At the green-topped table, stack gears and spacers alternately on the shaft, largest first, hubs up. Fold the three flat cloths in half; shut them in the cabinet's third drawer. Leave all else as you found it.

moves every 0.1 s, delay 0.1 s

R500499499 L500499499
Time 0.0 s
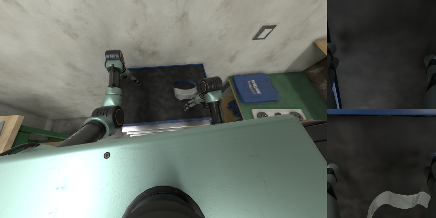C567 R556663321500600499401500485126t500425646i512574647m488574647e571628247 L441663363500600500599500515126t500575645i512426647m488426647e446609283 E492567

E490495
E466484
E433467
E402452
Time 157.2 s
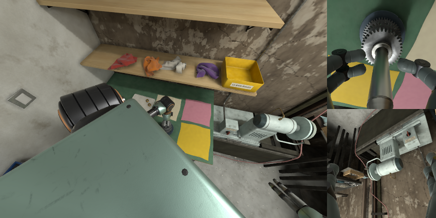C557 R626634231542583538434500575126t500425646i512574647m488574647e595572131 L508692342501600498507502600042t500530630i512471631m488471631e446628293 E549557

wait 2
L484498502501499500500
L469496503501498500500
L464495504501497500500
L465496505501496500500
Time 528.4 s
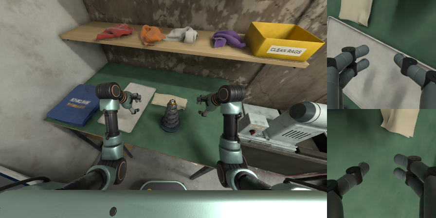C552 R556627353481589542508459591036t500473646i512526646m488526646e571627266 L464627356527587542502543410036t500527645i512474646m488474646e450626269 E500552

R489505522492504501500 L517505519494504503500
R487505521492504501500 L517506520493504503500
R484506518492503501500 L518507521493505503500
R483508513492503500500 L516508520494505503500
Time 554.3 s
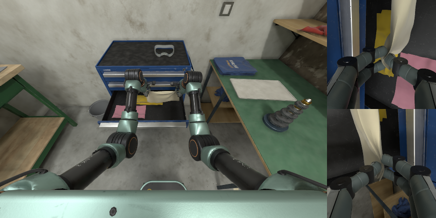C552 R527632392482584552505448585000t500492646i512507647m488508646e543611287 L475631393514584552504552415000t500513644i512500646m488500645e461610288 E500552

R501500500500500499500
R502499499
hold
hold
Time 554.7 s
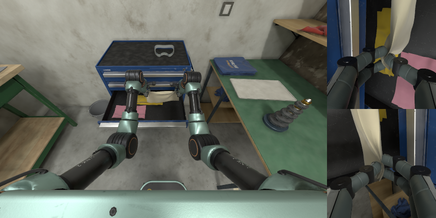C552 R527633392482584552504448585000t500492646i512507647m488508646e543611287 L474632394512584552504552415000t500513644i512500646m488500645e462610288 E500552

hold
R502503501 L499503500
R503507502501500500500 L499507502501500500500
R504512503502500499500 L499511503502500500500
R504515504502501499500 L500514503502500500500
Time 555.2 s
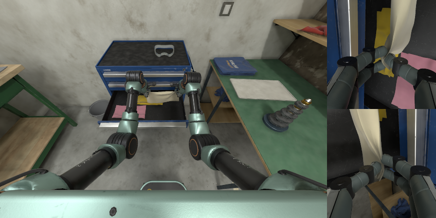C552 R527635393482583552504448585000t500492646i512507647m488508646e543611287 L475634394513584553504553415000t500513644i512500646m488500645e461611288 E500552

R505518504503501499500 L500517503503500500500
R505521503503500499500 L500519502504500500500
R505520501503500499500 L499519501504500499500
R504520500503501499500 L499518499504500499500
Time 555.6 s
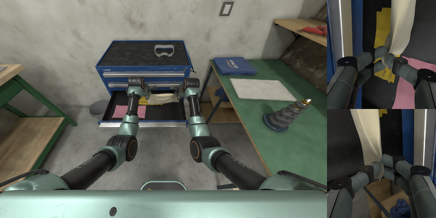C552 R528642395483582555504444583000t500492646i512507647m488508646e544613285 L475641396513582556505556417000t500513644i512500646m488500645e461613286 E500552

R503519499503501499500 L498517494501500499500
R503518497 L498515489498501499500
R503517492500500500500 L497514485497501498500
R503515487498500501500 L497514483496501498500
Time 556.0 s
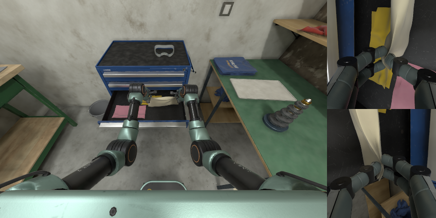C552 R529651395484580558504442581000t500492646i512507647m488508646e545616282 L476649394515581557506557418000t500513644i512500646m488500645e461616282 E500552

R503514483497500501500 L498514482495501498500
R504514482495499500500 L498514483493501498500
R503513482493499500500 L497514484493502498500
R503512483493499501500 L497514485493502499500
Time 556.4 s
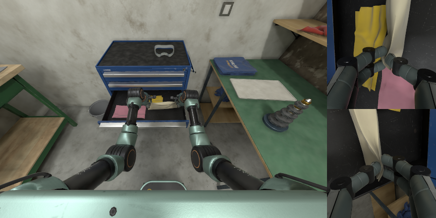C552 R529658389482582554504446584000t500492646i512507647m488508646e545619278 L476656387519584551507550414000t500513644i512500646m488500645e459619279 E500552

R503514483492499501500 L497515485492501499500
R503514484491499500500 L498515486491501500500
R503514484489499499500 L498516487490502500500
R503514485489499499500 L498516488489502501500
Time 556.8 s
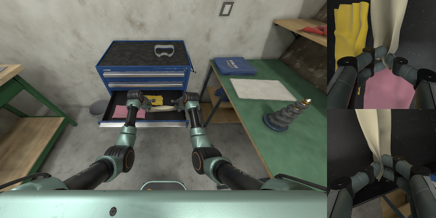C552 R529664382480588544504456590000t500492646i512507647m488508646e546620277 L476663381521589540506540409000t500513644i512500646m488500645e458619278 E500552

R503515486488499498500 L498517488489501501500
R503516487488499498500 L498516489490501501500
R502515490490500498500 L497515491491501502500
R502513492491500497500 L497513494493501502500t500483492
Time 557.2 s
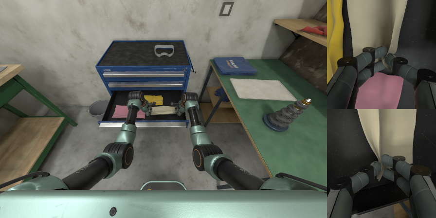C552 R529671375481594528502472596000t500492646i512507648m488508646e547618279 L476671376521594526504525403000t500513644i512500646m488500645e457617281 E500552

R502510495493499497500 L497510495495501501500
R502507496495500498500 L497507497496500501500
hold
L498500498
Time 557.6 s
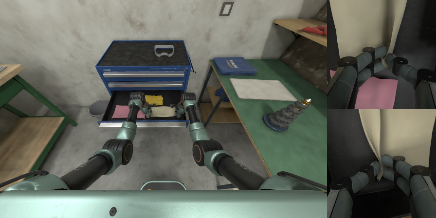C552 R529676373484597517501482598000t500492646i512507648m488508646e547616283 L476676374520596517503517402000t500513644i512500646m488500645e456615284 E500552

hold
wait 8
L497499499
R503498499t500516491i500488493m500490495 L497498499t500488494i500508494m500506496
R503497499t500499497i500504498m500504499 L497497499t500501499i500491499m500490501
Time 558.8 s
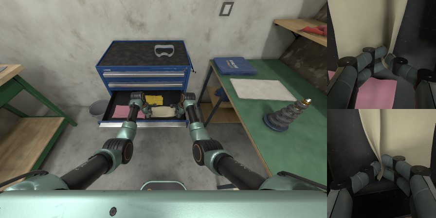C552 R529676373484597517501483599000t500492646i512507648m488508646e547616283 L476676374520597517503517401000t500513644i512500646m488500645e457615284 E500552

R502497499t500484499i500516499m500516500 L498497499t500512501i500478500m500477502
R502497499t500481500i500519499m500518500 L498497499t500515502i500476500m500474502
R500497499t500482501i500517500m500515501 L500496499t500514502i500480501
R500497499t500492500i500508500 L500496499t500506501i500490500m500491500
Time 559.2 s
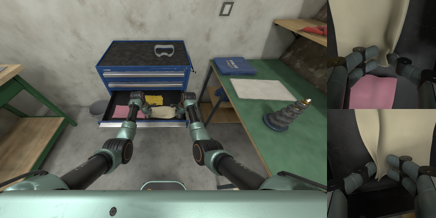C552 R530675373484597517501483599021t500480645i512518646m488519646e547616283 L475675374519597517503517401021t500521644i512484646m488483646e456615284 E500552

R500496499t500498500m500502500 L501496499
R499493499 L501494499
R499491499 L500490499
R500486498 L500486499
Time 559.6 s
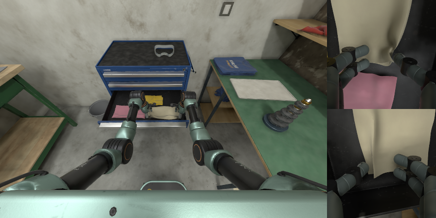C552 R530673373484597517501483599036t500473645i512526646m488526646e547616283 L475673374519597517503517401036t500527645i512474646m488474646e456615284 E500552

R500482499 L500483499
R500481499 L500481499
R500482499 L500481499
R500484499 L500483499
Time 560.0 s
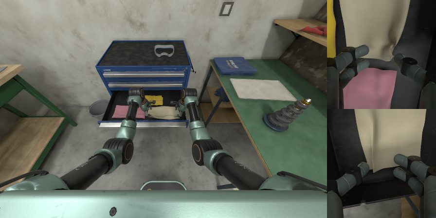C552 R530667373484597517501483599036t500473645i512526646m488526646e546616283 L475667374519597517503517401036t500527645i512474646m488474646e457615284 E500552

R500488499 L500488499
R500492499 L501493499
hold
hold
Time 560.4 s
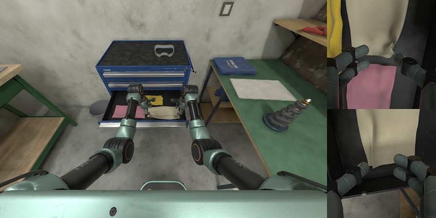C552 R530662373484597517501483599036t500473645i512526646m488526646e546615284 L475662374519597517503517401036t500527645i512474646m488474646e458615285 E500552

hold
hold
R501495499501500500500 L498494499501500500500t500496500i500503500m500504500
R502491499502500501500 L497489499502500500500t500495500i500504500
R502486499503500501500 L495485499503500499500m500504500
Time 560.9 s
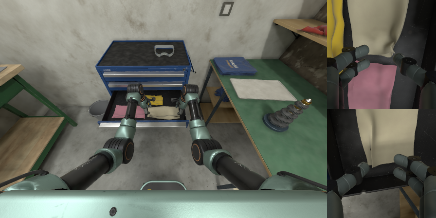C552 R530660373484597518501482598036t500473645i512526646m488526646e546615283 L475660374519596518503518402033t500525645i512475646m488476646e458615284 E500552

R504482498504500501500 L494482498505500499500t500495500i500504500m500504500
R505478498505500502500 L492479498506500499500t500495500i500504500m500504500
R507476498506500502500 L490478497507499499500t500495500m500504500
R510476496507500501500 L487480495508499500500t500495500i500504500m500504500
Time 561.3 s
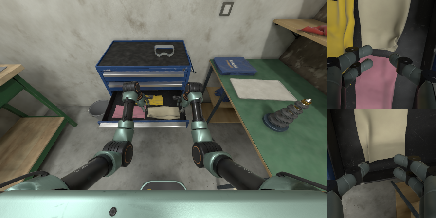C552 R532652373482595525502475597036t500473645i512526646m488526646e546617281 L472652374521594526503525403022t500519645i512479646m488480646e457617282 E500552

R512477494507500501500 L486484491508499500500t500495500i500504500m500504500
R516478489507501500500 L485485484508499501500t500495500m500504500
R520479484507501499500 L484487476508499502500t500495500i500504500m500504500
R521481479507501500500 L484489470508499502500t500495500i500504500m500504500
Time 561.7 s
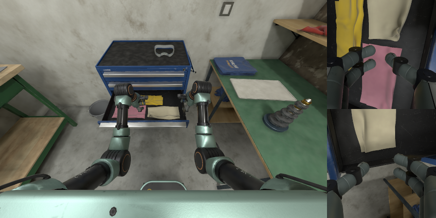C552 R538642369481592535503465594036t500473645i512526646m488526646e549620277 L465645369519591538504537407012t500513645i512483646m488485646e454622275 E500552

R522482476507501500500 L483490465508499501500t500495500m500504500
R522483475507501499500 L483492463508499501500t500495500i500504500m500504500
R521483475507501499500 L484494462509499502500t500495500i500504500m500504500
R518484476506501499500 L485496466508499502500i500504500m500504500
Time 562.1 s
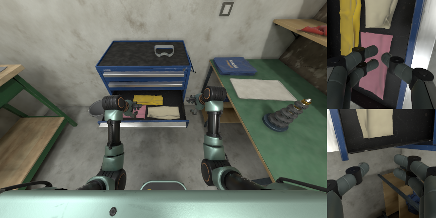C552 R548634360482587546504454589036t500473645i512526646m488526646e555626268 L458641354517585549505549413002t500508645i512487646m488489646e451630258 E500552

R517485476506501499500 L485499468508498502500i500504500m500505500
R515486476506501499500 L486504470508498503500i500504500m500505500
R515487475507501499500 L488508471509498504500i500504500
R513488476506501499500 L490511475509498505500i500504500
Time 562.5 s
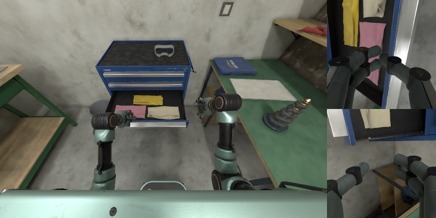C552 R555628350485583554504446584036t500473645i512526646m488526646e565630258 L451641340512579560505560420000t500505645i512492646m488494647e446634238 E500552

R512489477505501499500 L491515477508498504500t500497499i500501500m500502499
R509492480504500499500 L492514481506498503500t500491496i500505498m500507497
R507494483504500499500 L493512484505499503500t500484492i500510495m500512494
R505495488 L495510488504499502500t500484491i500511494m500513494
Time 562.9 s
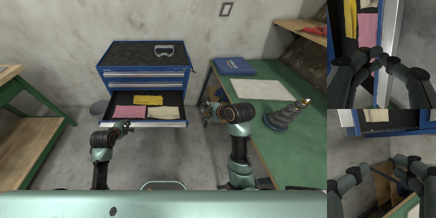C551 R560624341486578561504439579036t500473645i512526646m488526646e577631248 L447647332506572569503569427000t500503645i512494646m488495646e445632218 E500552

R503496491502500500500 L497508491503499502500t500493496i500505497m500507497
R502498495 Lt500499499i500501500m500502499
Lt500501500i500499501m500501500
Lm500501500
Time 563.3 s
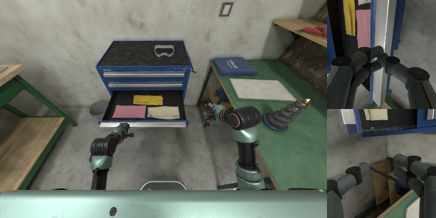C551 R561623338487577563504437578036t500473645i512526646m488526646e584630243 L446650329504570571502571430000t500503644i512495646m488496646e445630211 E500552

R499499499
hold
hold
hold
R499498499 Li500501499
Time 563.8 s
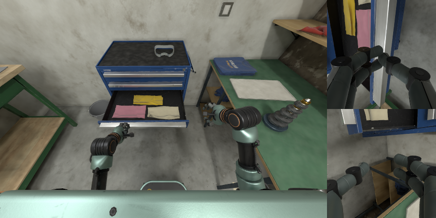C551 R561623338487577563504437578036t500473645i512526646m488526646e584630243 L446650329504570571502571430000t500503645i512494646m488495647e446630210 E500552

hold
hold
hold
L500504499
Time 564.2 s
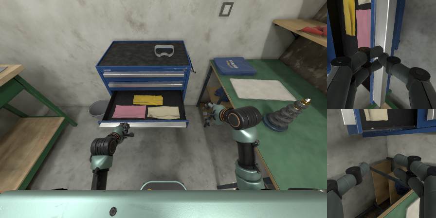C551 R561623338487577563504437578036t500473645i512526646m488526646e583630243 L446650329504570571502571430000t500504645i512494646m488495647e446630210 E500552

L500509499
L499513499
L499516499501500499500
L500519500
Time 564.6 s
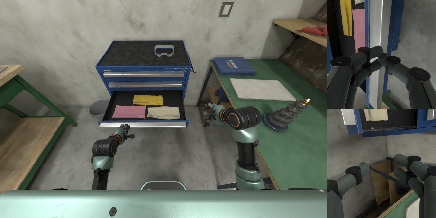C551 R561623338487577563504437578036t500473645i512526646m488526646e583630243 L446655329504570571502571430000t500504645i512494646m488495647e445629210 E500552

L500522501
L500520504
L500516507
L499510507
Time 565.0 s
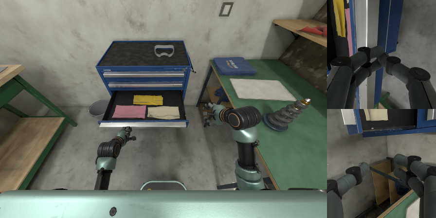C551 R561623338487577563504437578036t500473645i512526646m488526646e583630243 L446664331504569572503572430000t500504645i512494646m488495647e444629209 E500552

L499506506
L500503503
hold
hold
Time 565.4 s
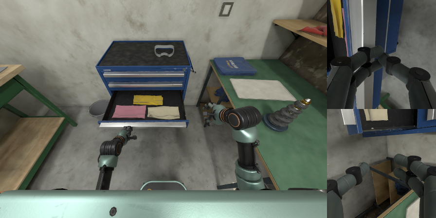C551 R561623337487577563504437578036t500473645i512526646m488526646e583630243 L446667333504569572503572430000t500504645i512494646m488495647e444630211 E500552

hold
L500498502
L500497504
L499497505
L499497505
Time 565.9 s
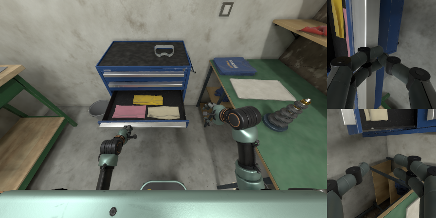C551 R561623337487577563504437578036t500473645i512526646m488526646e583630243 L446666334504569572503572431000t500504645i512494646m488495647e444630213 E500552

L500498506
L500499509
L500499512
L500499514
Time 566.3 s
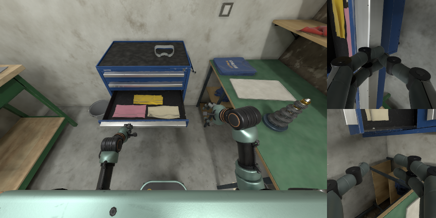C551 R561623338487577563504437578036t500473645i512526646m488526646e583630244 L446666338504569572503572430000t500504645i512496645m488497646e444631216 E500552

L500499516
L500499518
L500499520
L500499522t500499499
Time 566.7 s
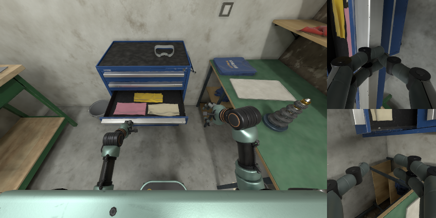C551 R561623338487577563504437578036t500473645i512526646m488526646e583630243 L446666344504569572503572430000t500504645i512496645m488497646e444633222 E500552

L500499524
L500499525m500499500
L500499525
L500499525m500499500
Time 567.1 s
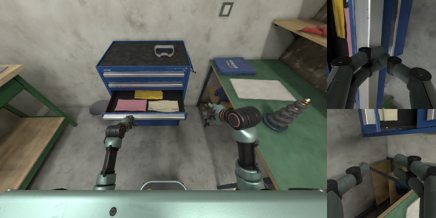C551 R561623338487577563504437578036t500473645i512526646m488526646e583630243 L446666354504569572503572430000t500505645i512496645m488497646e444634232 E500552

L500499524
L500499524
L500499524
L500499525
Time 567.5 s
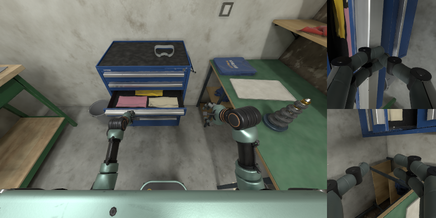C551 R561623338487577563504437578036t500473645i512526646m488526646e583630243 L446666364504569572503572430000t500505644i512496645m488497646e443633242 E500552

L500499525
L500499525
L501499525
L501499524
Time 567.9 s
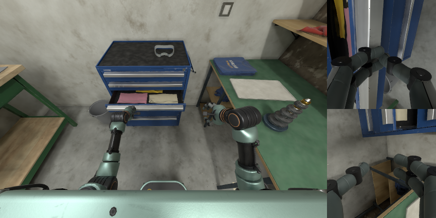C551 R561623337487577563504437578036t500473645i512526646m488526646e583630243 L446666375504569572503572430000t500505644i512496645m488497646e443632252 E500552

L500499524
L500499525
L500499524
L500499524
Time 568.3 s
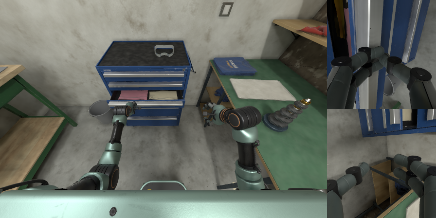C551 R561623337487577563504437578036t500473645i512526646m488526646e583630243 L446666385504569572503572430000t500505644i512496645m488497646e443629263 E500552

L500498524
L500499524
L500499524
L501499523
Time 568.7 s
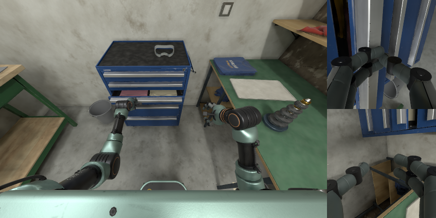C551 R561623337487577563504437578036t500473645i512526646m488526646e583630243 L446666396504569572503572430000t500505644i512496645m488497646e443624273 E500552

L501499522t500499499
L500498520m500499500
L500498517
L500499515
